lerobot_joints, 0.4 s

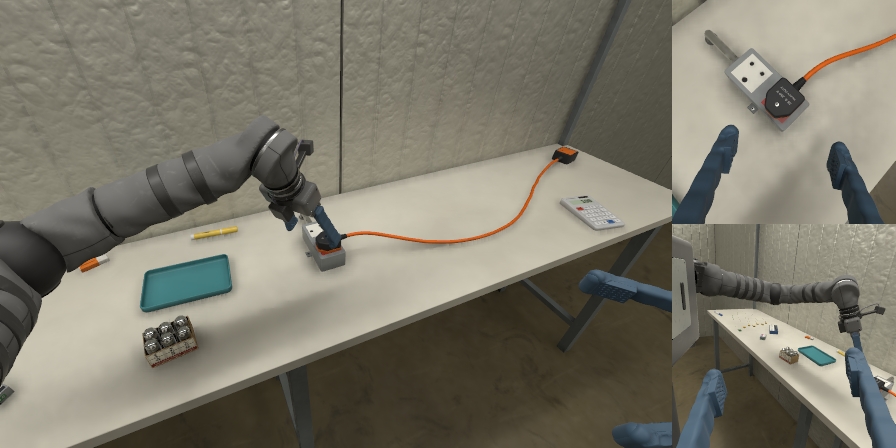R joints 3 30 38 134 -89 112 -84, 307 -228 308, 14 99 -8, 96 -11 27, 124. L joints 78 34 -72 95 -143 97 4, 650 117 148, 39 -17 -90, -42 -91 -1, 94. Camera 106 9 590, 79 8 -61, 10 -99 0
{"right_j1.pos": 2.5, "right_j2.pos": 30.0, "right_j3.pos": 37.7, "right_j4.pos": 134.3, "right_j5.pos": -89.2, "right_j6.pos": 111.6, "right_j7.pos": -84.1, "right_grip.pos": 100, "left_j1.pos": 78.0, "left_j2.pos": 34.0, "left_j3.pos": -71.8, "left_j4.pos": 94.9, "left_j5.pos": -142.8, "left_j6.pos": 97.1, "left_j7.pos": 3.7, "left_grip.pos": 76}

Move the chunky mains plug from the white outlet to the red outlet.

{"right_j1.pos": 2.5, "right_j2.pos": 30.0, "right_j3.pos": 37.7, "right_j4.pos": 134.3, "right_j5.pos": -89.2, "right_j6.pos": 111.6, "right_j7.pos": -84.1, "right_grip.pos": 100, "left_j1.pos": 78.2, "left_j2.pos": 34.6, "left_j3.pos": -71.9, "left_j4.pos": 95.7, "left_j5.pos": -142.4, "left_j6.pos": 97.9, "left_j7.pos": 3.6, "left_grip.pos": 76}
